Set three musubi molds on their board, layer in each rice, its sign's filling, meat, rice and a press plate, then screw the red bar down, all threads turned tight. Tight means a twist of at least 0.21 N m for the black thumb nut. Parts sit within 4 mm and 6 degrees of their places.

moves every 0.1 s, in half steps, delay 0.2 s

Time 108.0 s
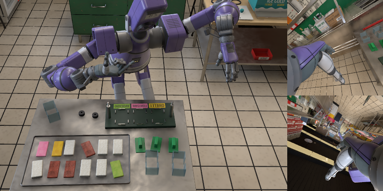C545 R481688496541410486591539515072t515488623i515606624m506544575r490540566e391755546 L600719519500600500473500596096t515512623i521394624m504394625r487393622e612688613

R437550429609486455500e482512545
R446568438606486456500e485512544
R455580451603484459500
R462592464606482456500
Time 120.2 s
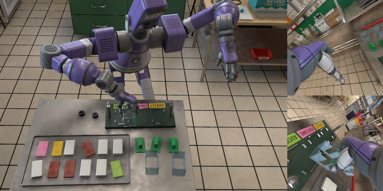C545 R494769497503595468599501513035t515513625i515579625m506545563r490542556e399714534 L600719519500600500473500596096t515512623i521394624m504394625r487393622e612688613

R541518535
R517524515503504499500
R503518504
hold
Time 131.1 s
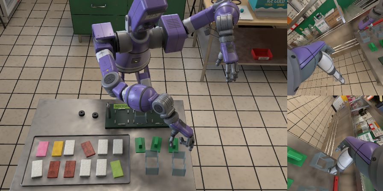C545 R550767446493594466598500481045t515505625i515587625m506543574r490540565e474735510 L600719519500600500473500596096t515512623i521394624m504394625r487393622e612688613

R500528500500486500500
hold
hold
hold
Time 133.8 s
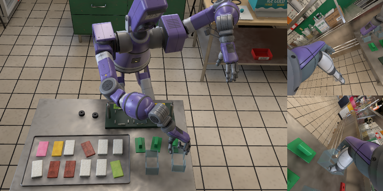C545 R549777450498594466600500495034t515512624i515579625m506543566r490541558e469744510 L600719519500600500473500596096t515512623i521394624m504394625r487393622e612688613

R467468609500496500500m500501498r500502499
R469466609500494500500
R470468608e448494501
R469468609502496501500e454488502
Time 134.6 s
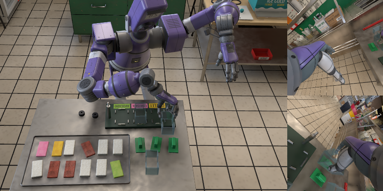C545 R537761490500593464600500501035t515512624i515579625m506544562r490544555e444742509 L600719519500600500473500596096t515512623i521394624m504394625r487393622e612688613

R470506603502496501500
R478540581502496501500
R486568551
R494574522500498500500
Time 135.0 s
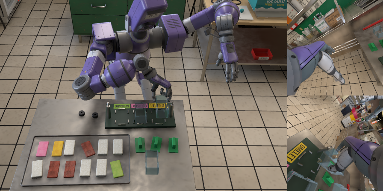C545 R531758512502593463600500504035t515512624i515579625m506544562r490544555e439740510 L600719519500600500473500596096t515512623i521394624m504394625r487393622e612688613

R498558508
R500530500
R500512500
R500504500
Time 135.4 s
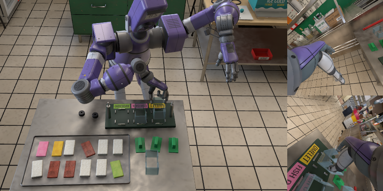C545 R529770519502593463600500505035t515512624i515579625m506544562r490544555e437749511 L600719519500600500473500596096t515512623i521394624m504394625r487393622e612688613

hold
hold
hold
R500502500497500501500
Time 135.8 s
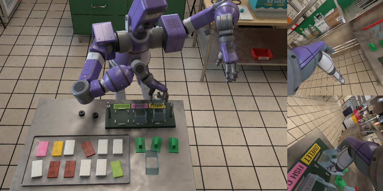C545 R529773519502593463600500505035t515512624i515579625m506544562r490544555e436750512 L600719519500600500473500596096t515512623i521394624m504394625r487393622e612688613

R500508500496500500500
R501520498496500500500
R501528498496502500500
R500526500496502500500
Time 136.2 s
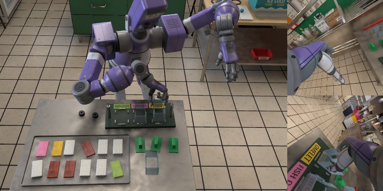C545 R529774519502592462600500505035t515512624i515579625m506544562r490544555e437750512 L600719519500600500473500596096t515512623i521394624m504394625r487393622e612688613

R501518503t500511499i501488498
R500508500t500504500i500496500
Rt500499500i500501500
Rt500499500
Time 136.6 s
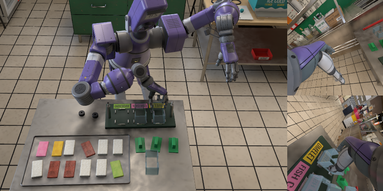C545 R529779519502591460600500504035t515512624i515579625m506544562r490544555e436753513 L600719519500600500473500596096t515512623i521394624m504394625r487393622e612688613

Rt500498500i500502500
Rt500498500i500502500
Rt500495500i500506500m500500502r500499502
Rt500496500i500506500m500499506r500499505
Ri500505500r500499505
Rm500500506r500499505
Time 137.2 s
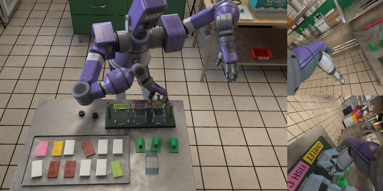C545 R529779518502591460600500505041t515508624i515583625m506544563r490543556e436753513 L600719519500600500473500596096t515512623i521394624m504394625r487393622e612688613

Rm500500506r500499505
Rt500501500m500500505r500499504
Rt500501500r500499503
Rr500499502
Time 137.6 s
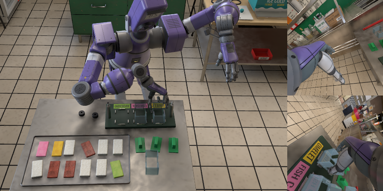C545 R529779518502591460600500505046t515505624i515588625m506544571r490542563e436753513 L600719519500600500473500596096t515512623i521394624m504394625r487393622e612688613

Rm500500501
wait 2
R500488500
R500470500
R500442500
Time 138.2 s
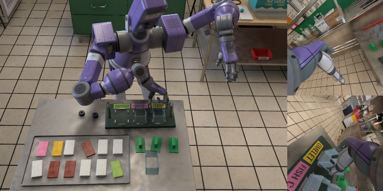C545 R529779519502591460600500505045t515506624i515588625m506543574r490540566e436753513 L600719519500600500473500596096t515512623i521394624m504394625r487393622e612688613

R500422496
R498410477
R493418450502500501500
R488450420e479468501
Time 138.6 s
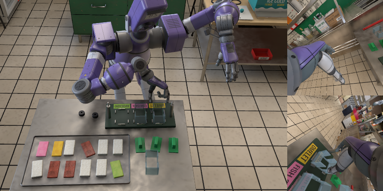C545 R529766518502591459600500505045t515506624i515588625m506543574r490540566e438747511 L600719519500600500473500596096t515512623i521394624m504394625r487393622e612688613

R485486399503502499500e472490507
R485512390503502499500e471508508
R486522388503502499500
R486524388503502499500
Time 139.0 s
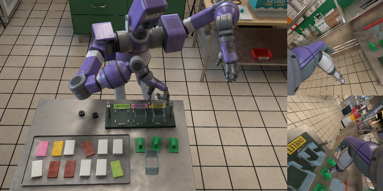C545 R527758501501592461600500504045t515506624i515588625m506543574r490540566e435741511 L600719519500600500473500596096t515512623i521394624m504394625r487393622e612688613

R485526390503502499500
R486526388502502501500
R485526390502502501500
R487524391
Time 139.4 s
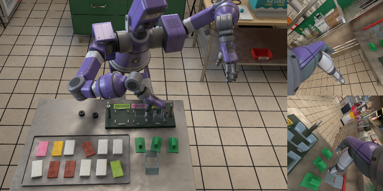C545 R523763478501593464600500503045t515506624i515588625m506543574r490540566e433744512 L600719519500600500473500596096t515512623i521394624m504394625r487393622e612688613

R485526390500504500500
R488530403500504500500
R489534421500502500500
R494534453
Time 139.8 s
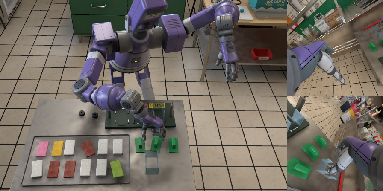C545 R520768456500594465600500501045t515506624i515588625m506543574r490540566e439745510 L600719519500600500473500596096t515512623i521394624m504394625r487393622e612688613

R497528479500500500500
R500518496
Re496496500
hold
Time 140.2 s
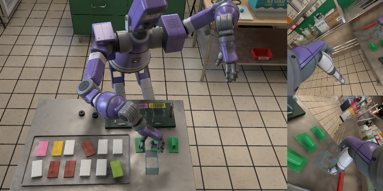C545 R519775447500594466600500501045t515506624i515588625m506543574r490540566e444746510 L600719519500600500473500596096t515512623i521394624m504394625r487393622e612688613

hold
R500500500
hold
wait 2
R500508500
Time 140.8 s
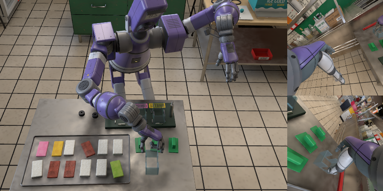C545 R519775447500594466600500501045t515506624i515588625m506543574r490540566e443745510 L600719519500600500473500596096t515512623i521394624m504394625r487393622e612688613

R500518500t500502500i500498500
R500532500t500505500i500495500
R500538500
R500536500t500504500i500495500
R500526500t500504500i500495500
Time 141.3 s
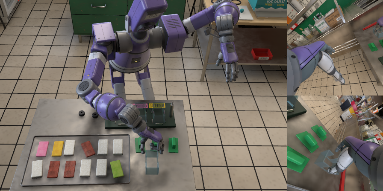C545 R519778447500594466600500501042t515508624i515586625m506543574r490540566e443747510 L600719519500600500473500596096t515512623i521394624m504394625r487393622e612688613

R498514499t500504500i500495500
Rt500499500i500499500
Rt501504500i501495500m500500499r500500499
R500502500t501510499i501489499m500500497r500500497
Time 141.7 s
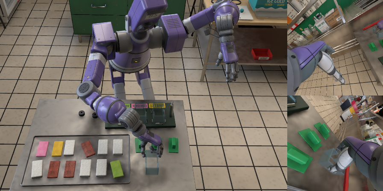C545 R519784447500594466600500501036t515511624i515581625m506543574r490540566e443750511 L600719519500600500473500596096t515512623i521394624m504394625r487393622e612688613

Rt501515498i501486498
Rt501514499m500500497r500500497
R500500500t501516498i502484498m500500497r500500497
R500496500m500500497
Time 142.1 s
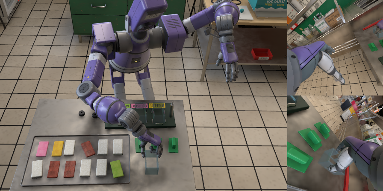C545 R519784447500594466600500501034t515512624i515579625m506543572r490540564e443750511 L600719519500600500473500596096t515512623i521394624m504394625r487393622e612688613

R500492500i502485498m500500497r500500497
R500486500m500500497
R500472500m500500497r500501497
R500454500
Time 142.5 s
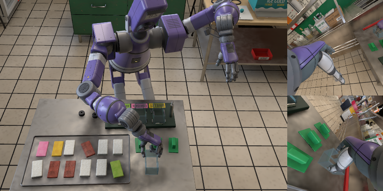C545 R519783447500594466600500501034t515513624i515579625m506544568r490540560e443750510 L600719519500600500473500596096t515512623i521394624m504394625r487393622e612688613

R502450501m500500497r500501498
R502460501
R500476500
Rm500501499r500501499
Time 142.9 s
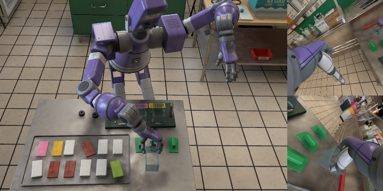C545 R519777447500594466600500501034t515513624i515579625m506544565r490541558e443746510 L600719519500600500473500596096t515512623i521394624m504394625r487393622e612688613

hold
hold
B499499500
B498496502
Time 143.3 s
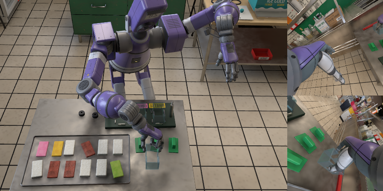C545 R519773447500594466600500501034t515513624i515579625m506544563r490542556e444745509 L600719519500600500473500596096t515512623i521394624m504394625r487393622e612688613

B497492504
B496487507
B494482509
B493477512
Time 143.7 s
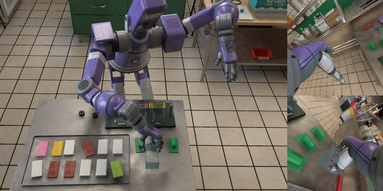C545 R519773448500594466600500501034t515513624i515579625m506545563r490543556e443745509 L599719519500600500472500596096t515512623i521394624m504394625r487393622e611688614

B492474513
B491471515
B489468516
B489465518
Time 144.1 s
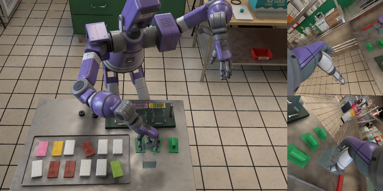C545 R515773449501594466600500505034t515513624i515579625m506545563r490543556e437745508 L593719523500600500470500595096t515512623i521394624m504394625r487393622e602688618

B488463519
B488462520
Rt502515499r500501500 B487461520
B487460520
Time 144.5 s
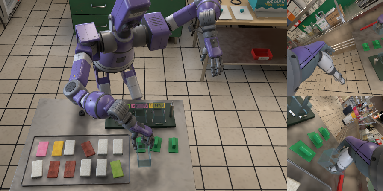C545 R508773450503594466600500510034t515513624i515579625m506545563r490543556e428745506 L583719528500600500465500594096t515512623i521394624m504394625r487393622e587688624

B487459520
B488460520
B488462519
B488464519
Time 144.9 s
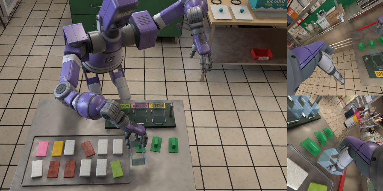C545 R501773452505594466599500515035t516512625i515579625m506545563r490543556e417745502 L570719534500600500459500591096t515512623i521394624m504394625r487393622e569688629

B489467517
B490469516
B491472514
B492475513
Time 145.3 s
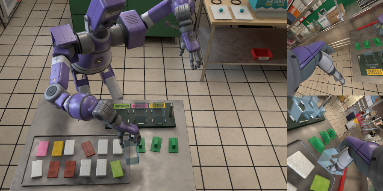C545 R494773453507594467598500521035t516512625i515579625m506545563r490543556e408745499 L559719539500600500455500589096t515512623i521394624m504394625r487393622e553688634

B493479511
B495483508
B496488506
B498493504
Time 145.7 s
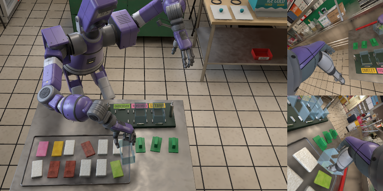C545 R489773453508594467597500524035t516512625i515579625m506545563r490543556e401745496 L551719542500600500451500587096t515512623i521394624m504394625r487393622e541688636

hold
hold
hold
hold
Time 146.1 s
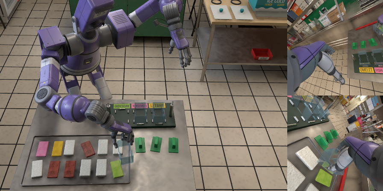C545 R488773453509594467597500525035t516512625i515579625m506545563r490543556e399745495 L548719542500600500450500587096t515512623i521394624m504394625r487393622e537688637

hold
R499498511
R498498526500502500500t500516498
R493496550500506500500
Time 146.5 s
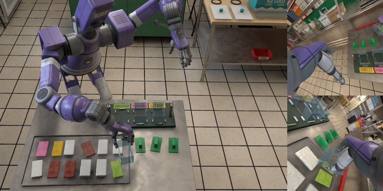C545 R488773453509594467597500525035t516512625i515579625m506545563r490543556e399745495 L548719542500600500450500587096t515512623i521394624m504394625r487393622e537688637

R492494572498506499500
R492494590498508499500
R492492603500510500500
R491492609500510500500
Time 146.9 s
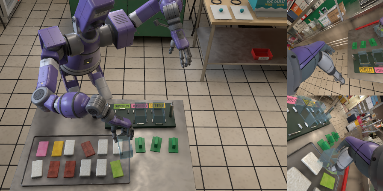C545 R487772462508594466597500522034t516513625i515579625m506545563r490543556e394747495 L548719542500600500450500587096t515512623i521394624m504394625r487393622e537688637

R489490608500510500500
R489492608500510500500e494496499
R490492607499510502500
R492492607499508502500
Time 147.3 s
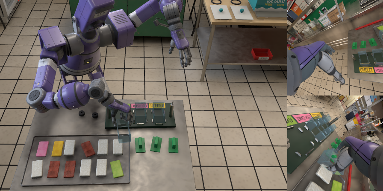C545 R485770484506593465599500516034t516513625i515579625m506545563r490543556e389748495 L548719542500600500450500587096t515512623i521394624m504394625r487393622e537688637

R492492607500508500500
R492502594500508500500
R493510579500508500500
R495520547
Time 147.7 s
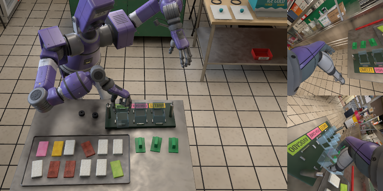C545 R483769505503593463600500509034t516513625i515579625m506545563r490543556e391748495 L548719542500600500450500587096t515512623i521394624m504394625r487393622e537688637

R497522519
R500516504
hold
hold
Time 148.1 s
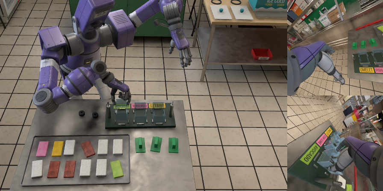C545 R481772516502593463600500505034t516513625i515579625m506545563r490543556e395750496 L548719542500600500450500587096t515512623i521394624m504394625r487393622e537688637

hold
hold
R500504500497500501500
R501510498496500500500
R501520498496500500500
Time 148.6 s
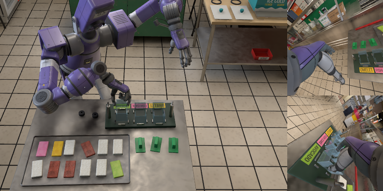C545 R482773517502593463600500506034t516513625i515579625m506545563r490543556e395751496 L548719542500600500450500587096t515512623i521394624m504394625r487393622e537688637

R501526498496500500500
R501526498496500500500
R500520500497500501500t500512499i501488499
R500510500t500504500i500496500
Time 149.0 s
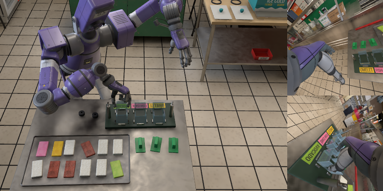C545 R482776516502592461600500505034t516513625i515579625m506545563r490543556e395753496 L548719542500600500450500587096t515512623i521394624m504394625r487393622e537688637

Rt500499500i500501500
Rt500499500i500501500
Rt500498500i500502500
Rt500498500i500502500
Rt500495500i500506500m500500502r500499501
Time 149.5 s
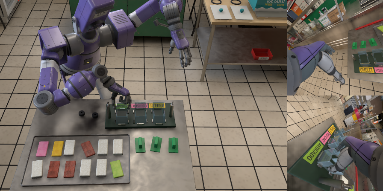C545 R482779516501591460600501505038t515510625i515582625m506545563r490543556e395754497 L548719542500600500450500587096t515512623i521394624m504394625r487393622e537688637

Rm500499506r500498505
Rm500500506r500499505
Rm500500506r500499505
Rm500500506r500499505
R500498500r500499504
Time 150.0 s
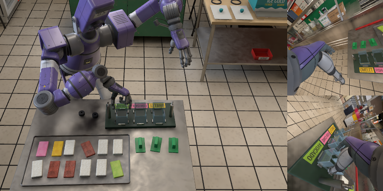C545 R482779516501591460600501505045t515506625i515587625m506544569r490542561e395754497 L548719542500600500450500587096t515512623i521394624m504394625r487393622e537688637

Rr500499503
Rm500500501
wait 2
R500486500
R500470500e505476494
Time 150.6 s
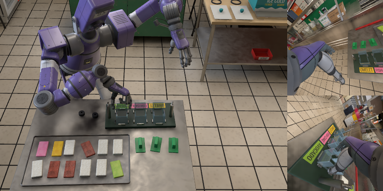C545 R482779516501591460600501505045t515505625i515587625m506544574r490540566e395754497 L548719542500600500450500587096t515512623i521394624m504394625r487393622e537688637

R500442500e512458490
R498418499t500502500i500498500
R493400492t500504500i500495500
R480400481501500498500
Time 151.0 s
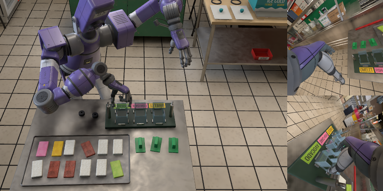C545 R482775516501591459600501506045t515505625i515587625m506544574r490540566e396749496 L548719542500600500450500587096t515512623i521394624m504394625r487393622e537689637

R453434459502498496500t500504500i500496500
R429474436501498494500t500503500
R416514426502496492500t500503500
R418532426504496493500i500496500
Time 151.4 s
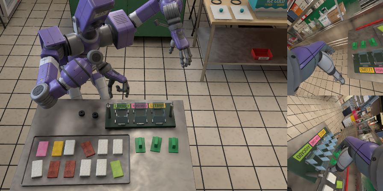C545 R477754512503592460600499506039t515509625i515582625m506544574r490540566e393740494 L549719542500600500450500587096t515512623i521394624m504394625r487393622e537689637

R416542426503496495500i500499500e363520540
R419542425501498494500t500503500i500497500
R418540426502498492500t500501500i500502500
R416542426502498492500
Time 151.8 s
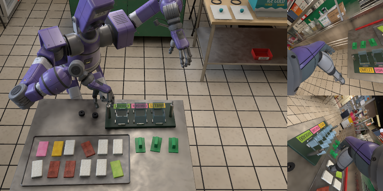C545 R461759497509592462599494509035t515512625i515579626m506544574r490540566e366745499 L548719542500600500450500587096t515512623i521394624m504394625r487393622e537689637

R418540426501496494500i500502500
R418540426503496495500
R417540424504496493500
R422542428501498494500
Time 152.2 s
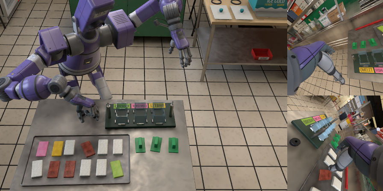C545 R444767482515592463599489511034t515513625i515581626m506544574r490540566e344744511 L548719542500600500450500587096t515512623i521394624m504394625r487393622e537688637

R430544434501498494500
R438546445500498496500
R461542465
R483534485500498500500
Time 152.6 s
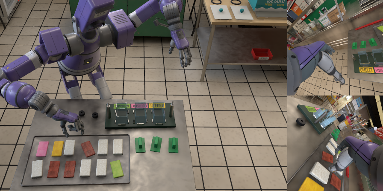C545 R428776467520592465598484513034t515513625i515581626m506544574r490540566e334741519 L548719542500600500450500587096t515512623i521394624m504394625r487393622e537688637

R497520496
R500508500
hold
hold
